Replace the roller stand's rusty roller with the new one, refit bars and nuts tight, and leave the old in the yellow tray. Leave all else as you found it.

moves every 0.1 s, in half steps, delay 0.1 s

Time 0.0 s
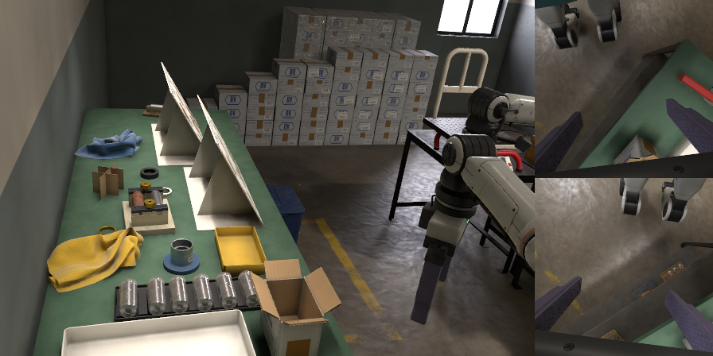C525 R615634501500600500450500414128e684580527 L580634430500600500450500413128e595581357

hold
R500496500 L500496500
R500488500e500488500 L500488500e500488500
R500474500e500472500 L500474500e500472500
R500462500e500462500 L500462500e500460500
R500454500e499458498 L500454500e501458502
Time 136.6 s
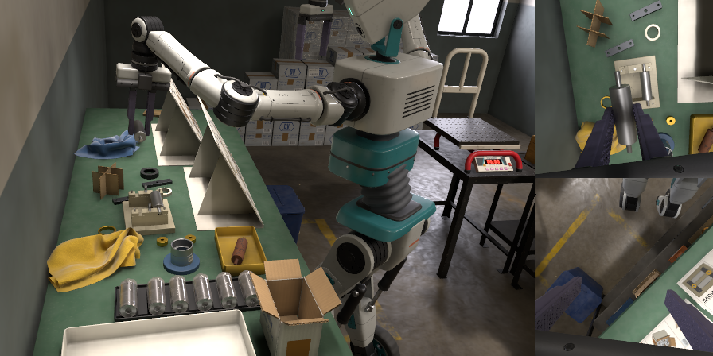C525 R545594706500600500433500426128e618539716 L424630569492600499595508531030e489589528

L498604500501502494500
L498602500501502494500
L498598498501500494500
L498590500499500494500
L498568500
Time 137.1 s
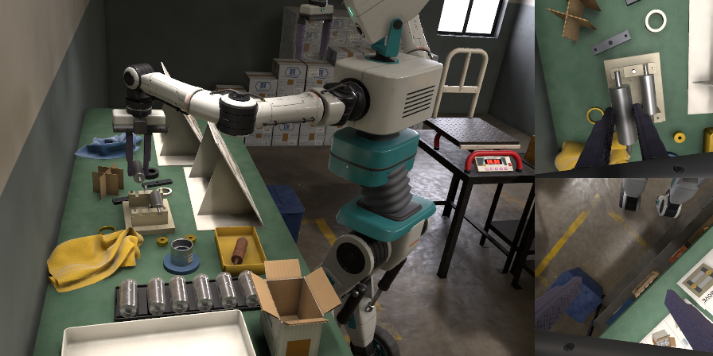C525 R545594706500600500433500426128e618539716 L424657568497600500595503530030e489592528

L498544500500500498500
L500518500
L500502500
hold
hold
L502506500
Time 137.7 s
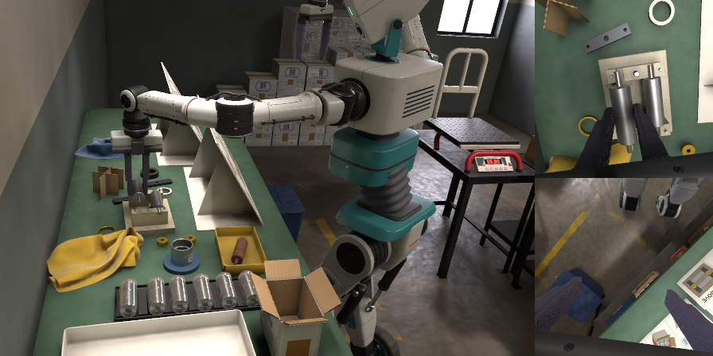C525 R545594706500600500433500426128e618539716 L423668568500600500595500530030e488594529

L504516499
L504520499
L502516500
L502514500
L500512500
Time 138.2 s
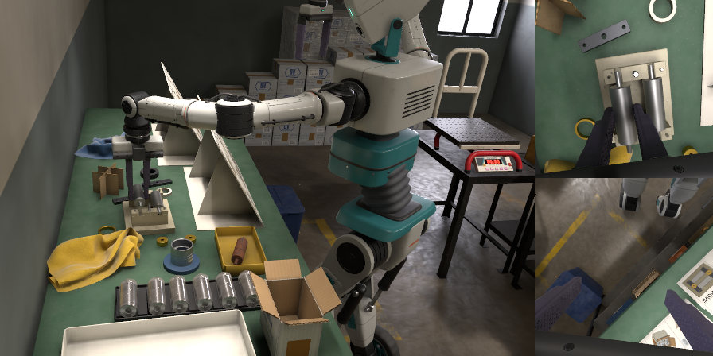C525 R545594706500600500433500426128e618539716 L424673568500600500595500530030e488595529

hold
hold
hold
hold
L500506500
Re500500500 L500514500e497494503
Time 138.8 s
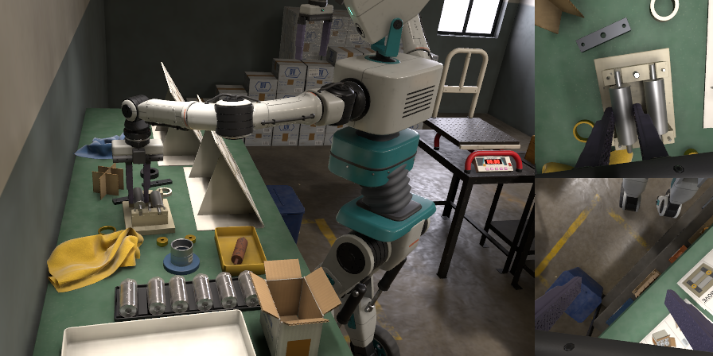C525 R545594706500600500433500426128e618539716 L424675568500600500595500530030e488595529

L502516500
L500510500
L502506500
L500500500
hold
hold
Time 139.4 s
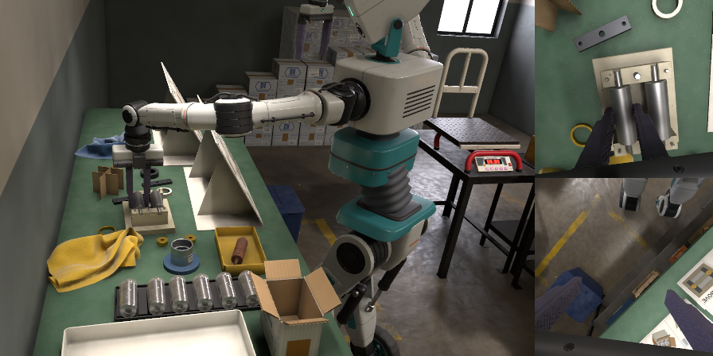C525 R545594706500600500433500426128e618539716 L424678568500600500595500530030e487594530

L500504500500500500512
hold
hold
hold
hold
hold
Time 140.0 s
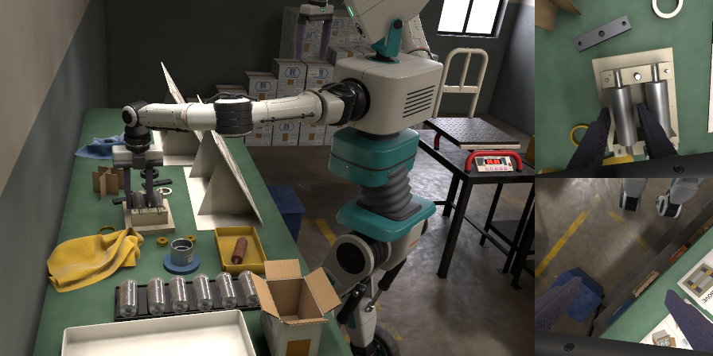C525 R545594706500600500433500426128e618539716 L424679568500600500595500530042e487594530

hold
hold
L500482500
L500460500
L501434504
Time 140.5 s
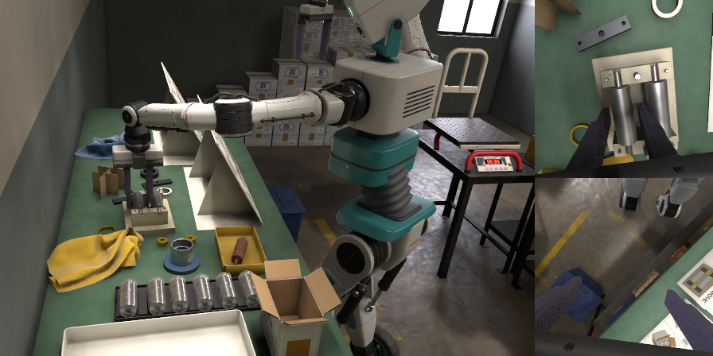C525 R545594706500600500433500426128e618539716 L424676568500600500595500530042e487594530

L501422515500498500540
L501448549500494498540
L502488582500492498540
L503518597498490500540
L503530599498488500538
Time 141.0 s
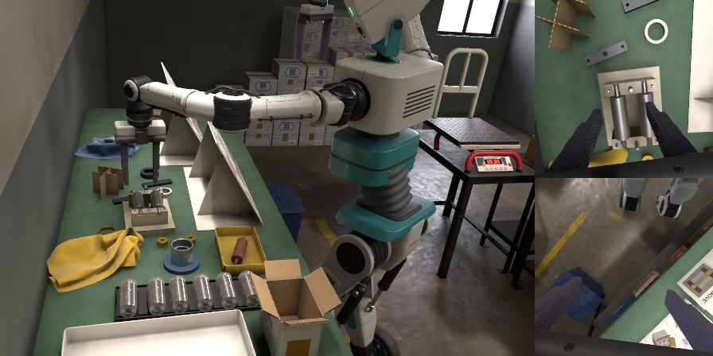C525 R545594706500600500433500426128e618539716 L424664578500600501594500534078e485592534

L503536599500488500500
L503536599502488500500e473498568
L505536599502488500500e474500574
L503534599500490502500
L504534595500490500500
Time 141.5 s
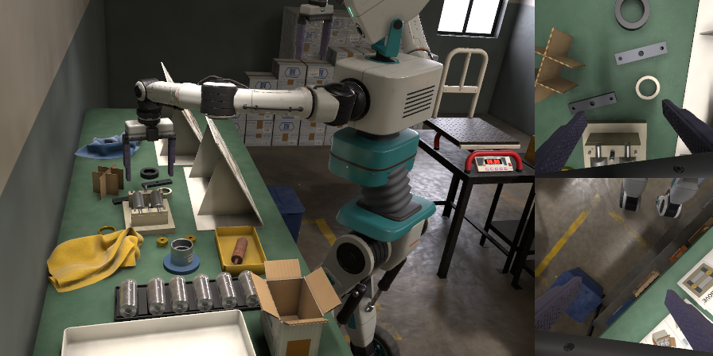C525 R545594706500600500433500426128e618539716 L425673605500600500590500544116e476591552

L502530586502490500500
L502524566502492500500
L501516543
L500506520500498502500
L499502506
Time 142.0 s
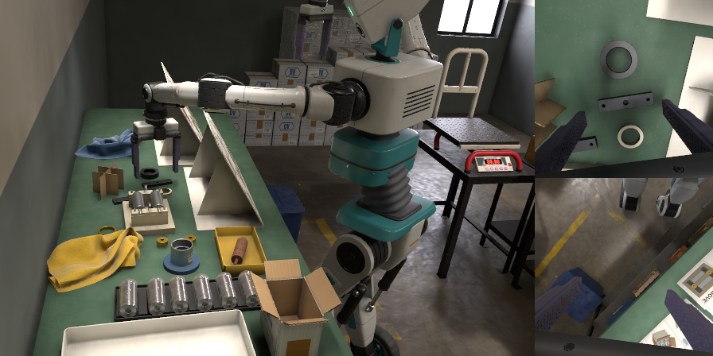C525 R545594706500600500433500426128e618539716 L425680625501600500586499551116e473595570

hold
L500500500
L500502500502500500494
L500510498
L500520498
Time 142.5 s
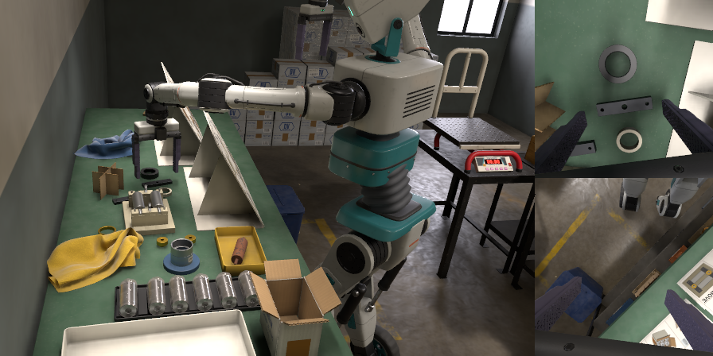C525 R545594706500600500433500426128e618539716 L425681626500600500586500551116e473595571

L500528500
L500534500
L500530500
L500522500
L500512500
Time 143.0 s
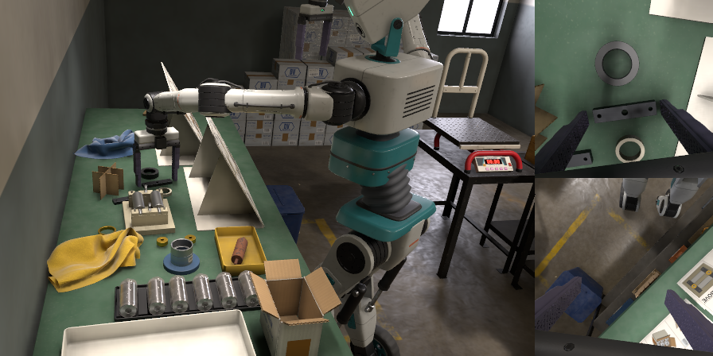C525 R545594706500600500433500426128e618539716 L425689626500600500586500551110e473598572

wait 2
L500500500500500500460
L500500500500500500460
L500500500500500500460
L500500500500500500460
L500500500500500500490
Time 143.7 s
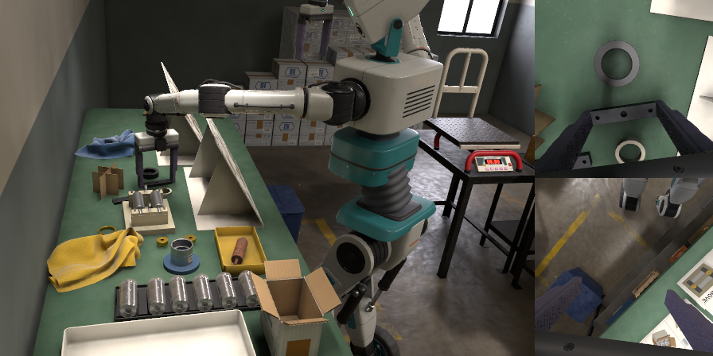C525 R545594706500600500433500426128e618539716 L425690626500600500586500551096e473599572

L500500500500500500490
L500500500500500500490
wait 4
L500484500
L499468494
L500454473500504500500
L501452449500508500500
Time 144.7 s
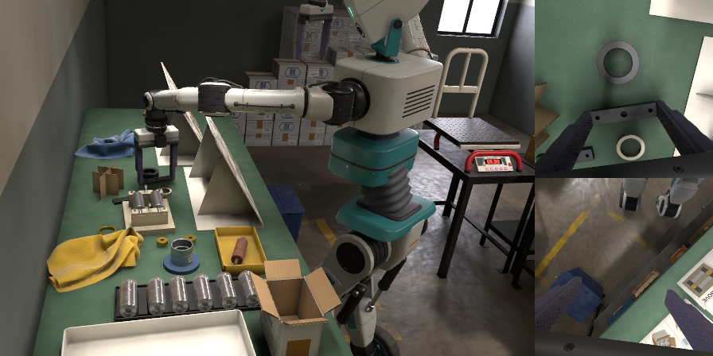C525 R545594706500600500433500426128e618539716 L425684623500600500586500550096e473596569

L499452428500512498500
L500454418500512498500
L500456416500512500500
L500456416498514500500
L500456416498514498500
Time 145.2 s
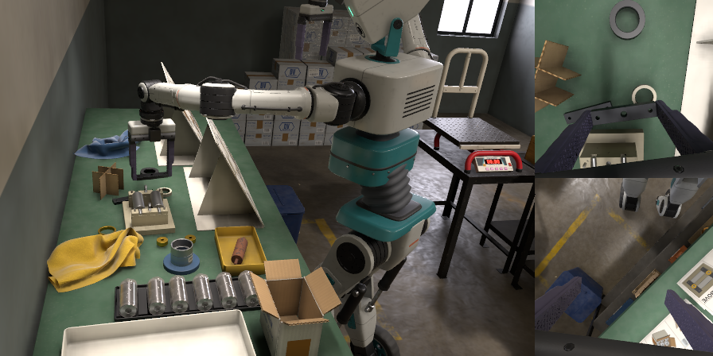C525 R545594706500600500433500426128e618539716 L425672602499600501592500540096e478592549

L500456416498512498500
L499460420500512500500
L499468430500510500500
L501492457498506500500
L500514484498504500500
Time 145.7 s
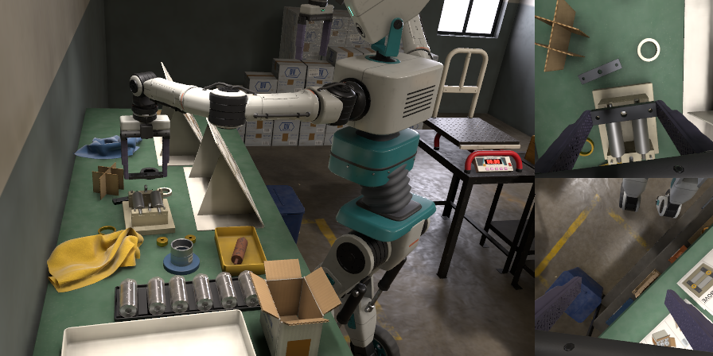C525 R545594706500600500433500426128e618539716 L425663584500600501595500531096e483591536

L499516496
hold
hold
hold
L502508502
L503518503500498500500
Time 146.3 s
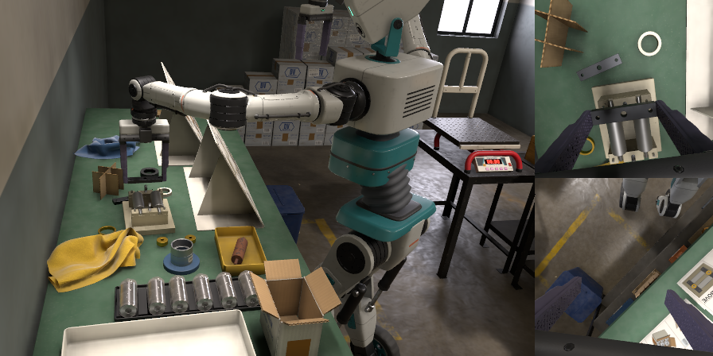C525 R545594706500600500433500426128e618539716 L425666583500600500596500530096e484592536

L504522501
L502522500
L500522500e499494506
L500520500e497496503
L498518500
